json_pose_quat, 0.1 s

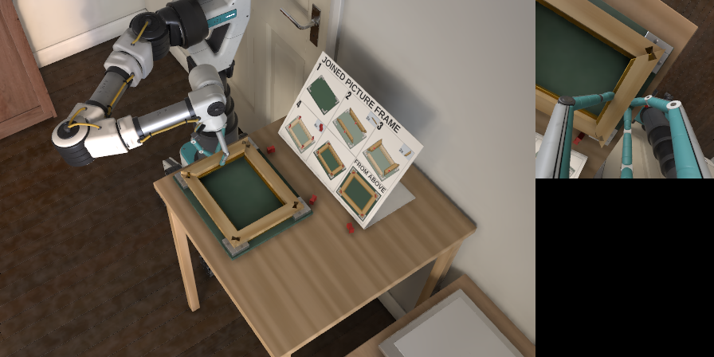R 337 -167 892, 5 1 -100, -100 -4 -5, 27, tips 0 -28 199, 9 13 196, -10 13 196. Base. Camera 1371 -647 2322, -50 32 -81, 53 85 1
{"arm": {"position": [0.337, -0.167, 0.892], "rotation": [0.022, -0.719, 0.694, -0.012], "gripper": 0.027, "thumb": [0.000, -0.028, 0.199], "index": [0.009, 0.013, 0.196], "middle": [-0.010, 0.013, 0.196]}, "base": [0.000, 0.000, 0.000]}

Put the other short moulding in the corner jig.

{"arm": {"position": [0.339, -0.168, 0.890], "gripper": 0.012, "thumb": [0.000, -0.009, 0.195], "index": [0.002, 0.001, 0.192], "middle": [-0.004, 0.002, 0.192]}}
